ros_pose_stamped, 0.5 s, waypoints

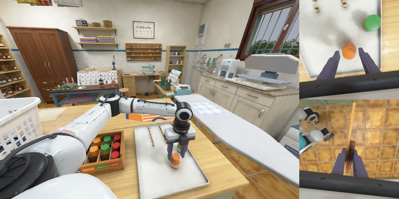R 339 -300 296, 0 -1 -100, 73 -69 0, 19. L 464 215 77, 0 0 -100, 84 -55 0, 57. Base. Head 46 25. Camera 135 66 541, 63 65 -42, 72 -70 0
right_pose: {position: {x: 0.3390, y: -0.3000, z: 0.2961}, orientation: {x: 0.918, y: 0.396, z: -0.001, w: 0.002}}
right_gripper: {position: 0.0192}
left_pose: {position: {x: 0.4643, y: 0.2151, z: 0.0771}, orientation: {x: -0.879, y: -0.476, z: 0.000, w: 0.001}}
left_gripper: {position: 0.0575}
base: {forward: 0.0000, left: 0.0000, turn_left: 0.000}
head: {pan: 0.798, tilt: 0.429}

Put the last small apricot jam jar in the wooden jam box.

right_pose: {position: {x: 0.3387, y: -0.3001, z: 0.2964}, orientation: {x: 0.918, y: 0.396, z: -0.001, w: 0.003}}
right_gripper: {position: 0.0000}
left_pose: {position: {x: 0.4641, y: 0.2153, z: 0.0734}, orientation: {x: -0.880, y: -0.476, z: 0.000, w: 0.001}}
left_gripper: {position: 0.0175}
head: {pan: 0.795, tilt: 0.430}
